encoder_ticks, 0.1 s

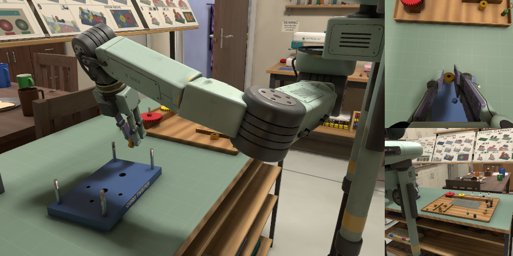R joints -89 93 75 96 62 99 74, 625 245 96, 3 -41 -91, -100 -5 -1, 22. Torso joints 600. Base. Camera 165 795 384, 43 -83 -36, -88 -47 0
1038,3104,2898,3138,2751,3170,2891,22,600,0,0,2048

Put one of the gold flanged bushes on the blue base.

990,3039,2878,3055,2683,3189,2925,14,600,0,0,2048
